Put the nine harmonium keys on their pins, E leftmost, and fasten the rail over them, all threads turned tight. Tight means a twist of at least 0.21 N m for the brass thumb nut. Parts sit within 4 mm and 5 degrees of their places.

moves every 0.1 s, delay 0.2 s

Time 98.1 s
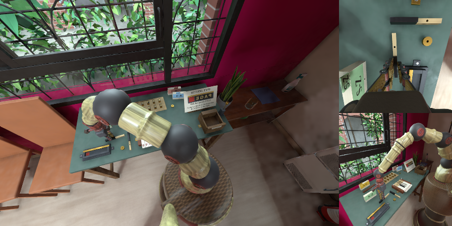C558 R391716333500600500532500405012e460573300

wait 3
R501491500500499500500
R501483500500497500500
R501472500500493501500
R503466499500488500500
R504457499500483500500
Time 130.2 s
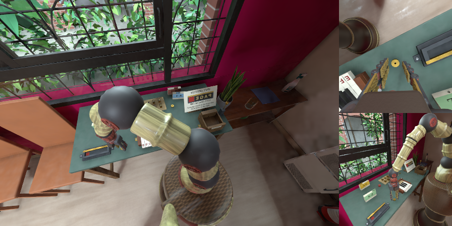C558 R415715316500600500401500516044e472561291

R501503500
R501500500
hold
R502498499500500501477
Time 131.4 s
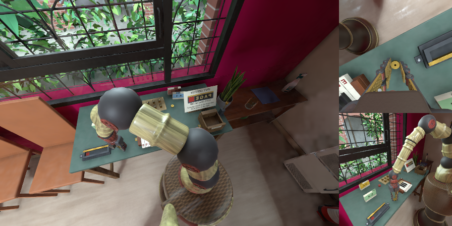C558 R415718316500600500401500517026e471563292

hold
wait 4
R501491499
R501482500
R502474502501499500500
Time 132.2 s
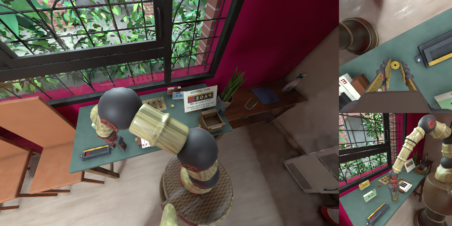C558 R415718316500600500401500517026e471563292

R505474505500497500500
R509479511500493500500
R513487518500489500500
R519491527500485499500
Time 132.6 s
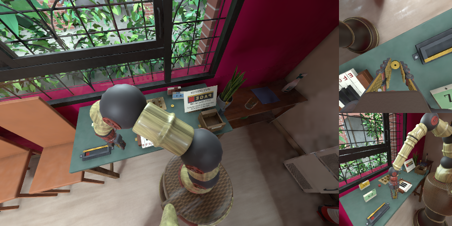C558 R416709317500600500401500514026e476557291

R523491534500481499500
R528489541500476500500
R531488544501473500500
R531488544501473500500
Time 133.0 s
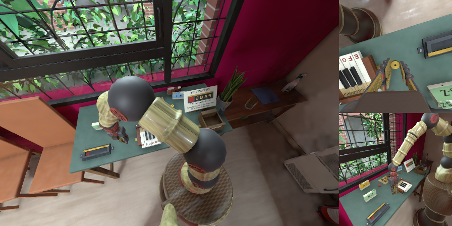C558 R423706328500600499400500491026e482555297

R528489540501476500500
R523490533501480499500
R518492526501484499500
R512494518501489499500
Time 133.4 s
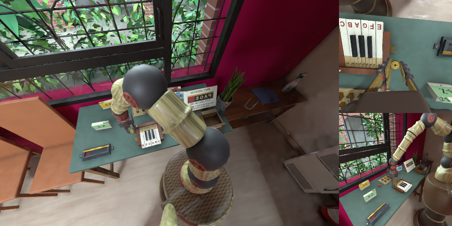C558 R433703343499600499408499461026e487553302

R508496510501493500500
R505497505501496500500
R504497502500498500500
R503498501500499500500
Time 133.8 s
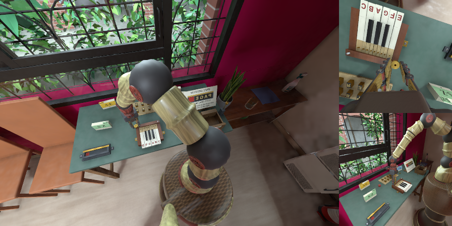C558 R439701351500600500416500445026e491552304

R502498501
hold
hold
hold
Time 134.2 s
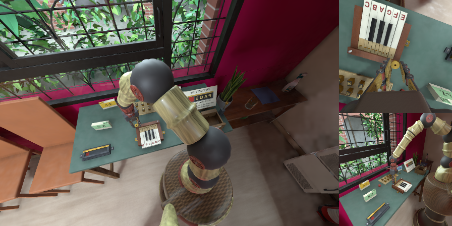C558 R439700352500600500417500444026e491552305

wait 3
R500499500
R499499502
R498500504
R499500504
R499501504
R499501503
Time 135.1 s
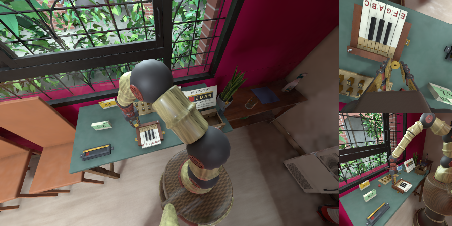C558 R439701353500600500417500444026e490553306

R499502502
R500502501
R501503500
R502503500
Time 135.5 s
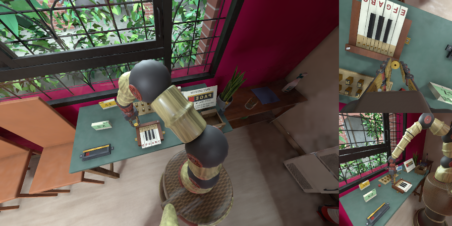C558 R438702355500600500417500444026e489554307

R502503499
R501503500
R501503500
R501503500
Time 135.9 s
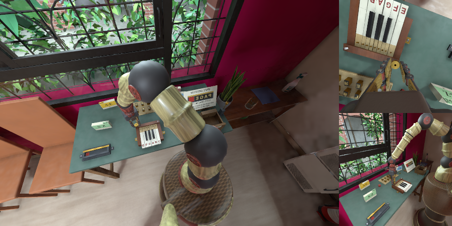C558 R438704355500600500417500444026e488555307

R501502499
R501498499
hold
hold
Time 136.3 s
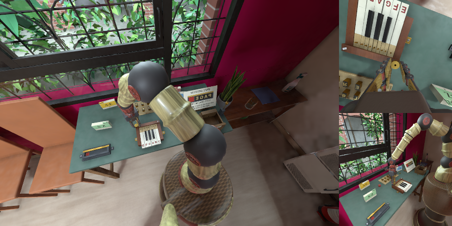C558 R437705355500600500417500444026e487556308

hold
hold
hold
R501498499500507500500
R501499499500516500500
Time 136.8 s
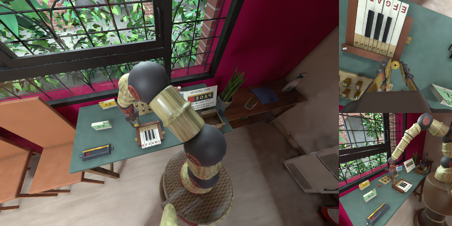C558 R438705355500600500417500444026e488556308

R501499499500533501500
R501499499500548501500
R501499499499557500500
R501499499499559500500
